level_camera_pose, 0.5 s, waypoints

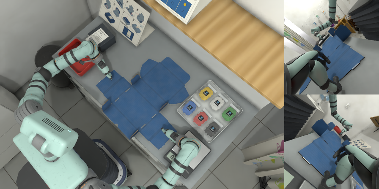R 87 1482 264, -15 98 15, -68 -21 70, 28, tips 13 11 91, 13 67 91, 5 37 63. L -245 1483 608, 15 98 -16, -68 21 70, 28, tips 13 -11 91, 13 -67 91, 5 -37 62. Base. Camera 1511, -3 95 32, 100 3 0
R522870316485598515432479570028t500500500i500500500m500500500 L439871402515598484432521570028t500500500i500500500m500500500 B500500500

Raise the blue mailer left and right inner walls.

R522872316485598516432478570030i500501500 L439872402515598484432522570028i500499500m500499500
